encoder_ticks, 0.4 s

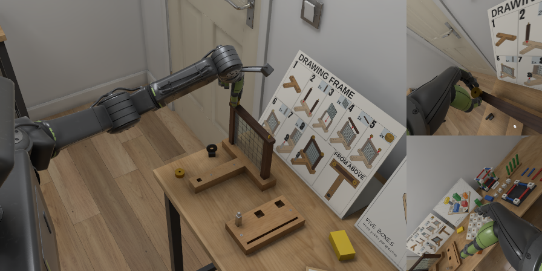R joints 9 72 9 131 -114 56 -69, 470 -267 349, 46 81 -37, 78 -57 -27, 96, tips 15 -12 123, 21 106 124, 4 106 125, -13 107 122, -28 104 102. L joints 65 34 -32 58 14 -93 58, 637 463 200, 0 0 -100, -49 -87 0, 22, tips 15 -27 124, 23 -64 125, 6 -65 125, -10 -43 56, -22 -42 51. Torso joints 443. Base. Camera 199 -535 1052, 24 70 -68, 94 -33 -1
2150,2869,2154,3533,753,2683,1268,96,15,-12,123,21,106,124,4,106,125,-13,107,122,-28,104,102,2791,2435,1678,2704,2206,995,2713,22,15,-27,124,23,-64,125,6,-65,125,-10,-43,56,-22,-42,51,443,0,0,2048

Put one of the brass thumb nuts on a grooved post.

2152,2869,2152,3534,753,2683,1269,96,15,-12,123,21,106,124,4,106,125,-13,107,122,-28,104,102,2752,2485,1705,2759,2310,1077,2525,7,15,-44,119,22,-56,123,6,-56,122,-10,-43,56,-22,-42,51,442,0,0,2048
